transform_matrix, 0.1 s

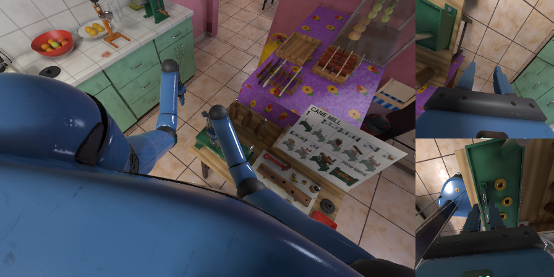R 442 141 967, 0 0 -100, 97 -25 0, 22. L 553 419 1012, 0 0 -100, 0 100 0, 42. Base. Camera 88 26 1697, 41 19 -89, 41 -91 0
right matrix: 0.251 0.968 0.002 0.442 0.968 -0.251 0.003 0.141 0.003 0.002 -1.000 0.967; gripper: 0.022
left matrix: -1.000 0.000 0.003 0.553 0.000 1.000 0.002 0.419 -0.003 0.002 -1.000 1.012; gripper: 0.042
base: 0.000 0.000 0.000

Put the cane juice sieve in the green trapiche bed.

right matrix: 0.200 0.980 0.010 0.448 0.980 -0.200 0.006 0.132 0.008 0.008 -1.000 0.995
